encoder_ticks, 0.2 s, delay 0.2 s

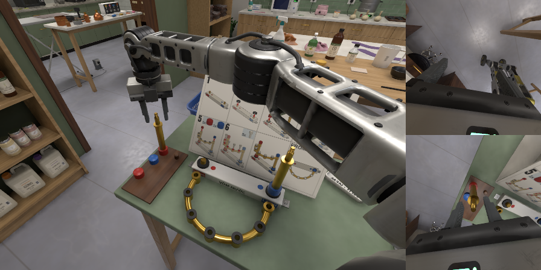R joints 92 5 -93 41 -87 89 -135, 595 -82 1014, 0 0 -100, -18 -98 0, 45. L joints 6 112 3 102 113 -94 12, 342 455 1150, 0 0 -100, 0 -100 0, 110. Torso joints 464. Base. Head -23 41. Camera 117 -33 1344, 69 -29 -66, -39 -92 0
3090,2110,991,2509,1059,3066,516,45,2119,3323,2077,3211,3338,981,2189,110,464,0,0,2048,1788,2519

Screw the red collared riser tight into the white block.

3057,2107,982,2504,1047,3033,514,45,2119,3323,2076,3211,3338,981,2189,110,464,0,0,2048,1789,2518
